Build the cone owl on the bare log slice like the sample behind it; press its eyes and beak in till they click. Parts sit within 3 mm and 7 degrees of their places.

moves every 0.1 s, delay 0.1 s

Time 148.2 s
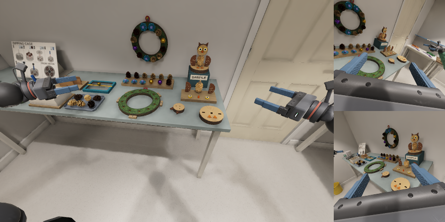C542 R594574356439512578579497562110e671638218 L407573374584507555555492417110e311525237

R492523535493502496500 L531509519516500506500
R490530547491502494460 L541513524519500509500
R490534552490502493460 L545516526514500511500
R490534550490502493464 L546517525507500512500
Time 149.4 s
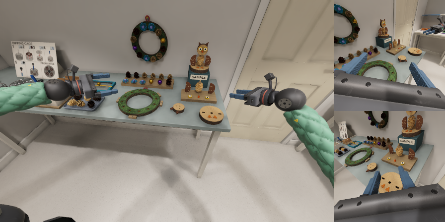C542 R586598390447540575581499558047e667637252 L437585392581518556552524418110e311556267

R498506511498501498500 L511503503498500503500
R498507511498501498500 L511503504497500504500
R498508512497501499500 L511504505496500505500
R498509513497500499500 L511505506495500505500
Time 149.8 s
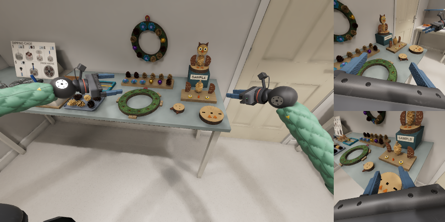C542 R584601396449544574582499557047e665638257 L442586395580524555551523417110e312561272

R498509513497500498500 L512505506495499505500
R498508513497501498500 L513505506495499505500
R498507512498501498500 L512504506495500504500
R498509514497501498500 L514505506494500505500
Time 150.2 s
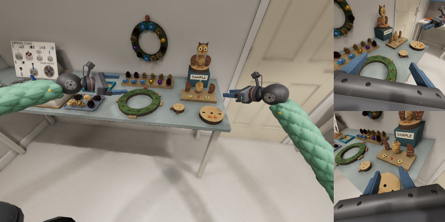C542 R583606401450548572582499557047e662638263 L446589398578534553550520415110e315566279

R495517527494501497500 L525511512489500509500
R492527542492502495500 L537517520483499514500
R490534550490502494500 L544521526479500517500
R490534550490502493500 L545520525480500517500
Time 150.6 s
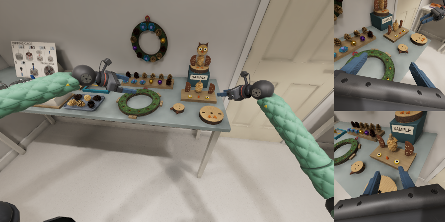C542 R580616418455559567583500555047e655638278 L460596406570557543547509412110e326579302

R491529543491502494500 L540516519484501514500
R491525536493502495500 L534511514489501511500
R493519525495501496500 L523506509494501506500
R496512514 L512503505498500502500
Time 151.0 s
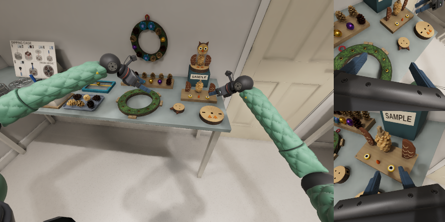C542 R575627431461568561584500554047e647636289 L473602412560573531545501411110e339584319

R499505505499501499500 L505501501
hold
L501498499
hold
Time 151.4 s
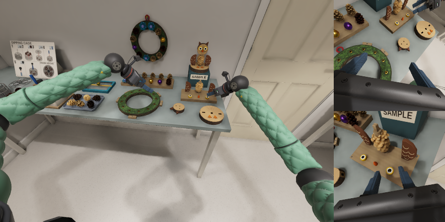C542 R575630434462570561585500553047e645636293 L475603414560574530545500411110e342586323

hold
R500499499
hold
R500498498 L501497498
L501496498
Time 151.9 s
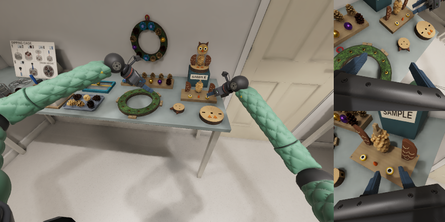C542 R575630434462570561585500553047e644636293 L475603413560574530545500411110e342586323

L501497498
R501498499
hold
R500500500500500500495e493504504
R498507503
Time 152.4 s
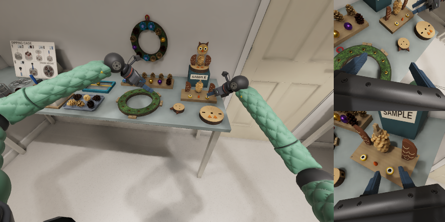C542 R575630434462570561585500553047e645636293 L475603413560574530545500411110e342585323

R495514506500500500497
R494517508
R493517507
R495513505
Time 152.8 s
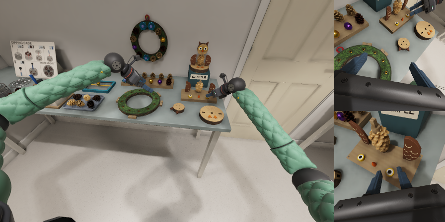C542 R573636437462570560585500553038e641638294 L475602413560574530545500411110e342585323

R498506503
hold
R501499499
R501499498501500500462
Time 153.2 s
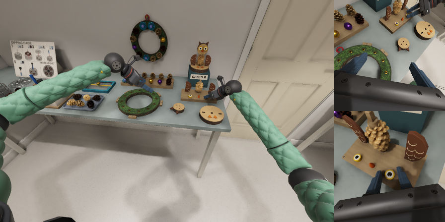C542 R571639439462570561585500553038e640639295 L475602413560574530545500411110e342585323

hold
hold
hold
hold
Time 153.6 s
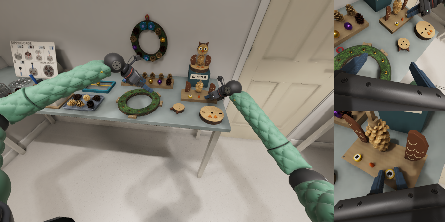C542 R572639438462570561585500553024e640639294 L475602413560574530545500411110e342585323

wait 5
R501498499
hold
hold
R501498499
hold
hold
R501496499
R501492499
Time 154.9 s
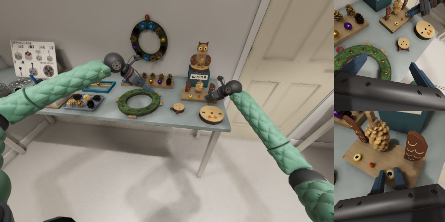C542 R572639439462570561585500553024e640639294 L475602413560574530545500411110e342585323

R501485499
R500480498
R492480494
R481483488
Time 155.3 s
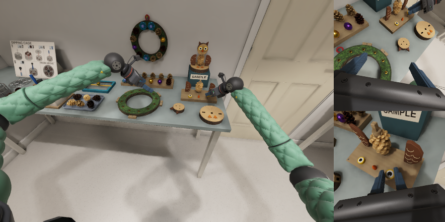C542 R571632438462570561585499553024e641637296 L475602413560574530545500411110e342585323

R466489480
R454494474
R446498470e477516503
R443499468e474518504
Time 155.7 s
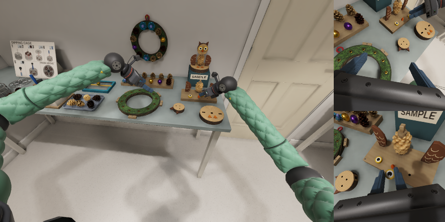C542 R553629428463570561585499553024e636641297 L475603413560574530545500411110e342585323

R445499469
R446499469
R446500470
R453501473
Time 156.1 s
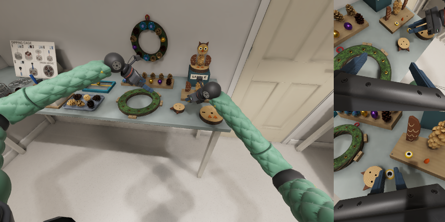C542 R530629416463570561585499553024e626647298 L475602413560574530545500411110e343585323

R464502479
R480503488
R492502494
hold
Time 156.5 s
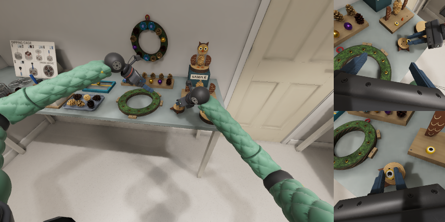C542 R520631410463570561585499553024e621650298 L475602413560574530545500411110e343586323

hold
hold
R496501507
R492503515
R491503515
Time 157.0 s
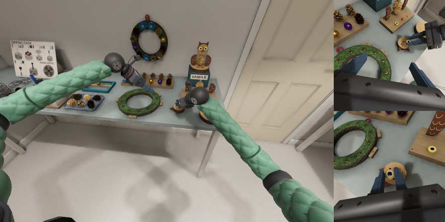C542 R518632412462570561585500553024e619650300 L475602413560574530545500411110e343586323

R494502509
R498503503
R500504500
R501506499
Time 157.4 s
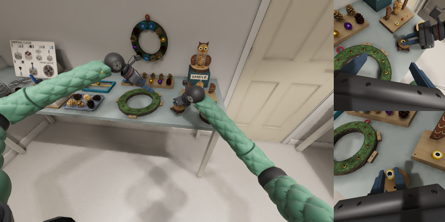C542 R516634415462570561585500553024e617650301 L475602413560574530545500411110e343585323

R501507499
R501511499
R501513499
R501509499
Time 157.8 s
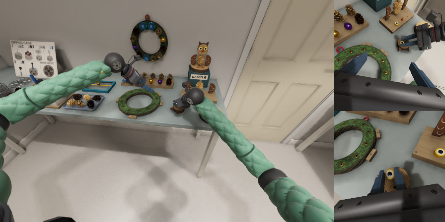C542 R516638415462570561585500553024e617652299 L475602413560574530545500411110e343585323

hold
hold
hold
R501502499
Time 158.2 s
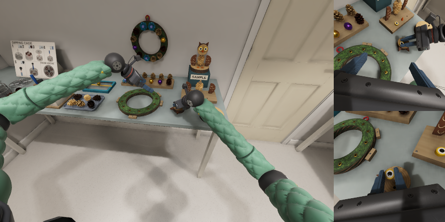C542 R516638416462569562585499553024e617652299 L475603414560574530545500411110e343586324

R501499499499500499510
R501498499
R501498499499500500500
hold
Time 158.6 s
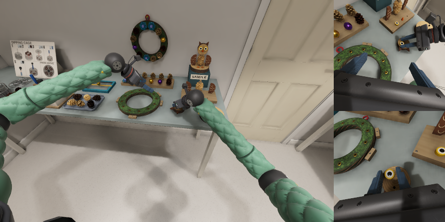C542 R516638416462569561585499553034e617651299 L475603413560574530545500411110e343585323

hold
hold
hold
hold
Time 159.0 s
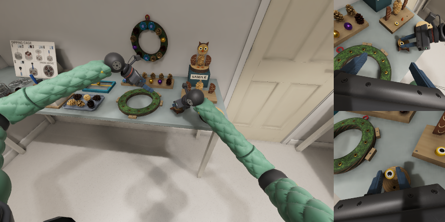C542 R516638416462570561585500553034e617651300 L475602413560574530545500411110e343585323

R501492499
R502485500500500500505
R508480505e498493509
R517479512500500500513
R528484522
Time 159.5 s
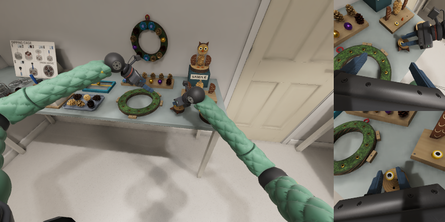C542 R518632417462570561585500553046e618649302 L475603413560574530545500411110e343586323

R538490530
R542495534501500501500
R542496534
R538499531
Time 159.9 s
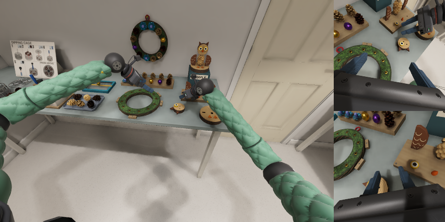C542 R533629430462569561585500553047e624642305 L475603413560574530545500411110e343586323

R530502526
R517506517
R508506509
R502503502
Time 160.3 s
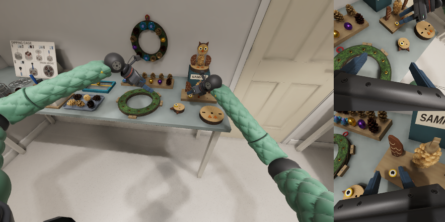C542 R543631440462569561585500553047e626640306 L475603413560574530545500411110e342585323

hold
hold
R499507502500500500492
R498516504
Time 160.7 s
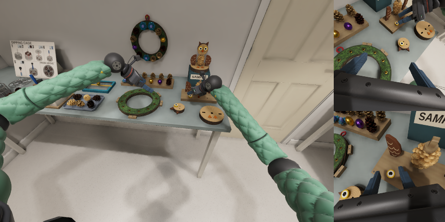C542 R543633441462569561585500553047e625640306 L475603413560574530545500411110e342585323

R497517504
R498512502
R499506501
hold
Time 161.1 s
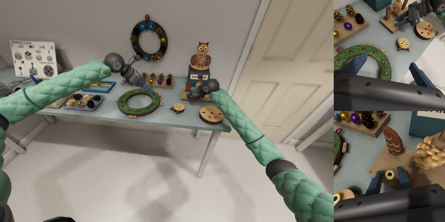C542 R542639442462569561585500553039e624642305 L475603413560574530545500411110e343585323

hold
R501498498500500500461
hold
hold
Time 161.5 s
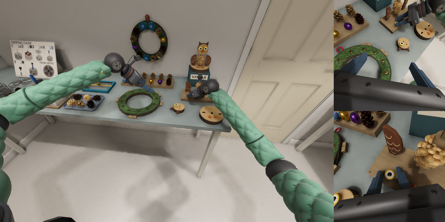C542 R542639442462569561585500553026e624642305 L475603413560574530545500411110e342585323

hold
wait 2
R501495499
R501491499e494500505
R500485499
